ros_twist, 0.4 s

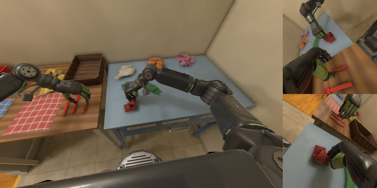R 451 -5 874, -2 -5 -100, 18 98 -5, 0, tips 17 41 124, 22 58 126, 5 53 127, -12 47 122, -28 49 109. L 436 273 933, -1 0 -100, -9 100 1, 44, tips 15 -17 124, 21 -76 126, 4 -76 125, -13 -77 122, -28 -79 109. Base. Head -8 52. Camera 97 -9 1374, 61 -9 -79, -14 -99 0

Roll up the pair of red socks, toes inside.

right_twist: {linear: {x: 0.002, y: 0.042, z: 0.017}, angular: {x: -0.57, y: 0.09, z: 0.09}}
right_gripper: {position: 0.000}
right_thumb: {thumb_x: 0.000, thumb_y: 0.000, thumb_z: 0.000}
right_index: {index_x: 0.000, index_y: 0.000, index_z: 0.000}
right_middle: {middle_x: 0.000, middle_y: 0.000, middle_z: 0.000}
right_ring: {ring_x: 0.000, ring_y: 0.000, ring_z: 0.000}
right_little: {little_x: 0.000, little_y: 0.000, little_z: 0.000}
left_twist: {linear: {x: 0.000, y: 0.000, z: 0.000}, angular: {x: 0.00, y: 0.00, z: 0.00}}
left_gripper: {position: 0.044}
left_thumb: {thumb_x: 0.000, thumb_y: 0.000, thumb_z: 0.000}
left_index: {index_x: 0.000, index_y: 0.000, index_z: 0.000}
left_middle: {middle_x: 0.000, middle_y: 0.000, middle_z: 0.000}
left_ring: {ring_x: 0.000, ring_y: 0.000, ring_z: 0.000}
left_little: {little_x: 0.000, little_y: 0.000, little_z: 0.000}
cmd_vel: {linear: {x: 0.000, y: 0.000}, angular: {z: 0.000}}
head: {pan: 0.00, tilt: 0.00}
